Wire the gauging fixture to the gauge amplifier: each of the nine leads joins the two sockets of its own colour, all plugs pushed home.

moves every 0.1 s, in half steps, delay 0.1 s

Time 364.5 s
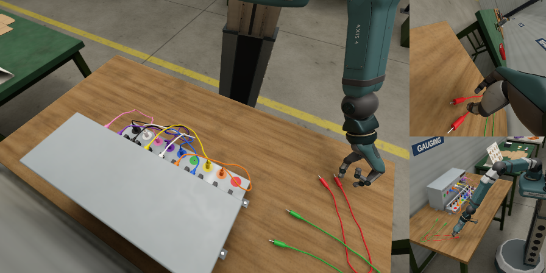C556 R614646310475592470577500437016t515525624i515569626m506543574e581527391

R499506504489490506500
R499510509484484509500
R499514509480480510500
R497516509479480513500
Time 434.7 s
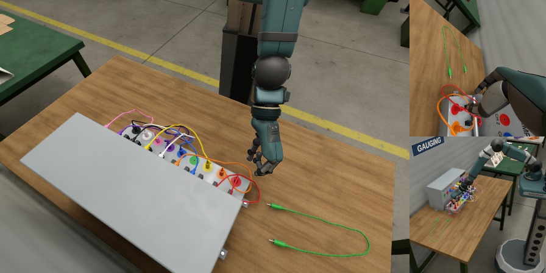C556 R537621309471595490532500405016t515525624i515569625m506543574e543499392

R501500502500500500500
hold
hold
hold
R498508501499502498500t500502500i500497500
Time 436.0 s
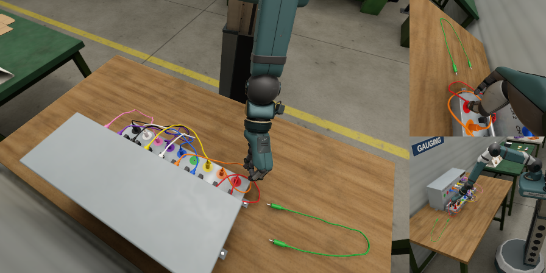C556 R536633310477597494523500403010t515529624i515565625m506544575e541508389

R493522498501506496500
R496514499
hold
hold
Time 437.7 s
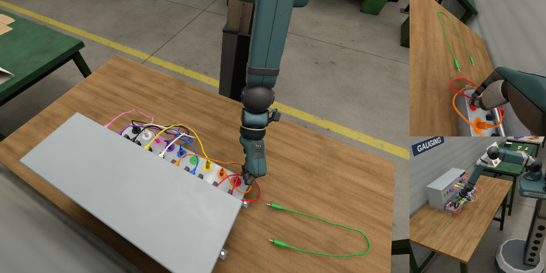C556 R534640310479598496518500402000t515537625i517553626m506544575e540514387

R501472502t500507498
R501462504t501513495i501489496m500500497
R501454504t502520493i503483493
R502452506t502523492i503482492m500500497
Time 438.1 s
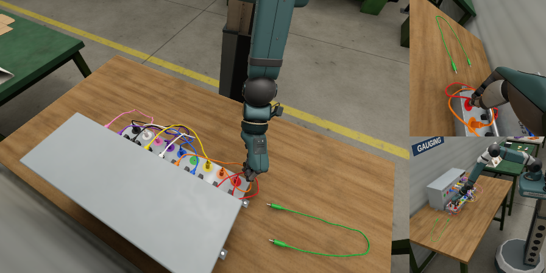C556 R534634310479598496518500402000t515537626i517551625m506544573e540509388

R502448508m500500497
R502442508i503482492m500500497
R501438510m500500497
R502436512m500500497
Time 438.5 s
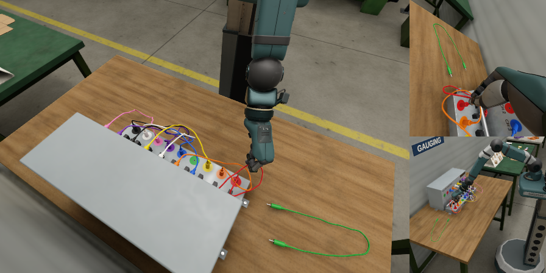C556 R535622311480598496518499402000t516538626i518552626m506544569e541500392

R505438515m500500497
R510442518502498499500m500500497
R517450526m500500497
R523458533500496500500m500500497
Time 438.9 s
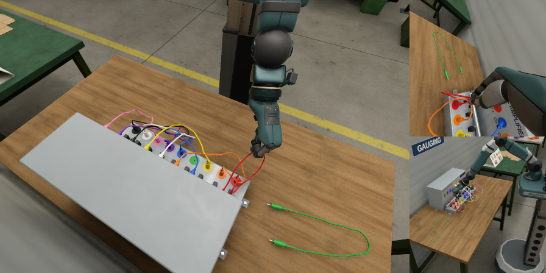C556 R537610315480598496519500402000t516538626i518552626m506544566e542489398

R530470541500494500500m500501498
R537480545500492500500
R540490546500492500500m500501499
R542498546502492499500
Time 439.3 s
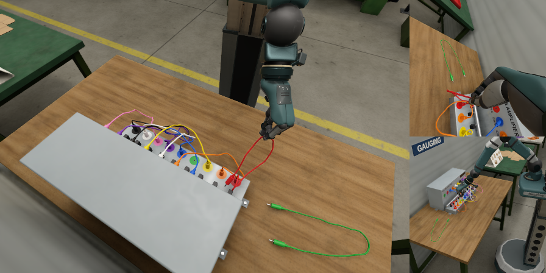C556 R543604323480598495523499403000t516538626i518552626m506545563e545481404

R544510545502492499500
R545518544500490500500
R547524544500490500500
R547524542502490499500
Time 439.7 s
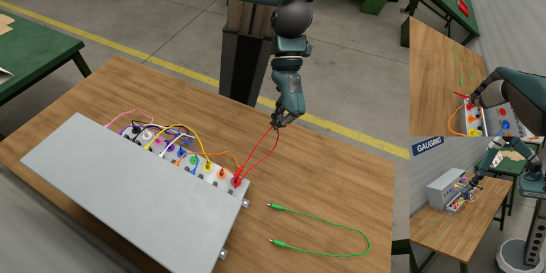C556 R552606333480598493530500404000t516538626i518552626m506545563e549478407

R544524539502490499500
R539522536500492500500
R532518530499492498500
R524512522
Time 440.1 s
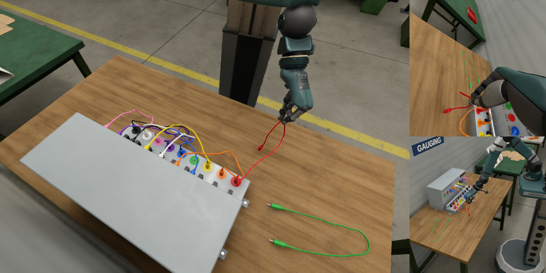C556 R560611340480598492536500407000t516538626i518552626m506545563e553479406

R514506510
hold
hold
hold
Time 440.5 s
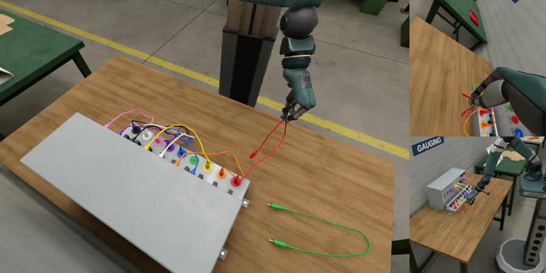C556 R562612342481598492537500407000t516538626i518553626m506545563e554479406

R501500502500498500500
hold
hold
R500498500500500500500
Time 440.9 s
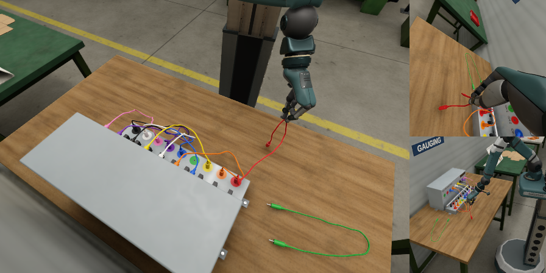C556 R563612342481598492537500407000t516538626i518552626m506545563e555479406

hold
R500500500
hold
hold
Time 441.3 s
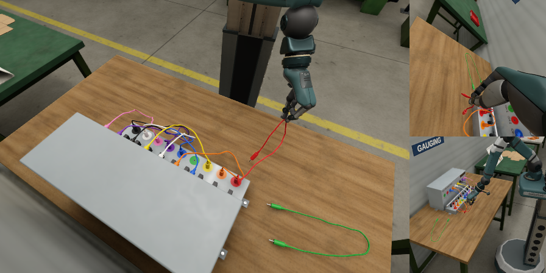C556 R563612342481598492537500407000t516538626i518553626m506545563e555479406

hold
hold
hold
hold
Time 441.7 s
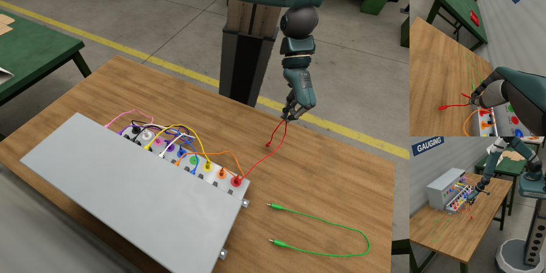C556 R563612342481598492537500407000t516538626i518552626m506545563e555479406

hold
hold
hold
hold
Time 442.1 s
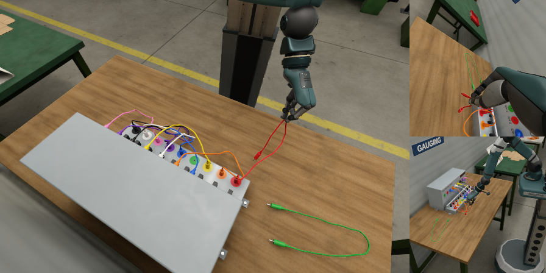C556 R563612342481598492537500407000t516538626i518553626m506545563e555479406

hold
hold
hold
hold
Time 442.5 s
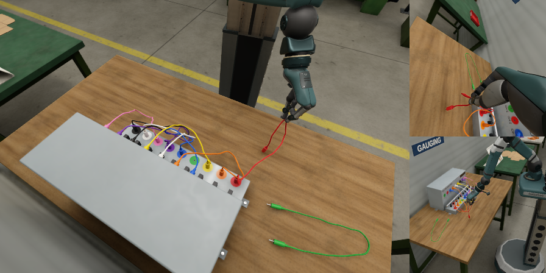C556 R563612342481598492537500407000t516538626i518553626m506545563e555479406

hold
hold
hold
hold
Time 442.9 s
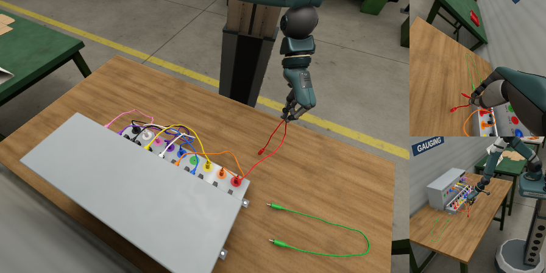C556 R563612342481598492537500407000t516538626i518553626m506545563e555479406

hold
hold
hold
hold
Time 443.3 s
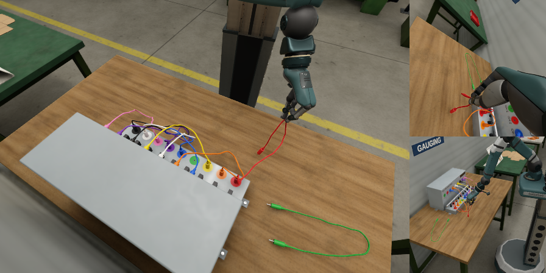C556 R563612342481598492537500407000t516538626i518552626m506545563e555479406

hold
hold
hold
hold
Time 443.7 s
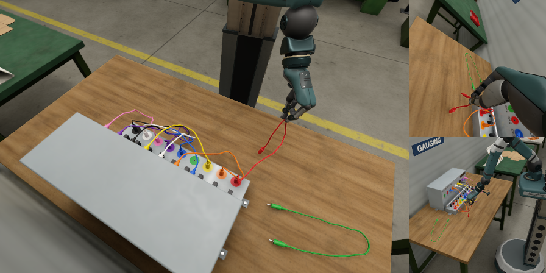C556 R563612342481598492537500407000t516538626i518552626m506545563e555479406

hold
R500506506
R498512513
R496522522
R496528528
